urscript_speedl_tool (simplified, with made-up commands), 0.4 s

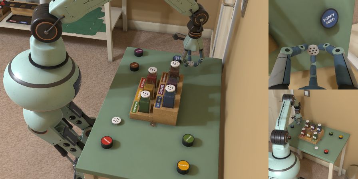R 268 903 1193, 0 100 0, 84 0 54, 32, tips 0 -24 146, 20 12 146, -21 12 146. Base. Camera 954, 0 67 74, 100 0 0

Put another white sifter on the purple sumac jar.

speedl(in_tool([-0.088, -0.146, -0.189, -0.01, 0.00, -0.03]), a=5)
rq_move(224)
set_thumb([0.000, 0.000, 0.000])
set_index([0.000, 0.000, 0.000])
set_middle([0.000, 0.000, 0.000])
set_base([0.000, 0.000, 0.000])
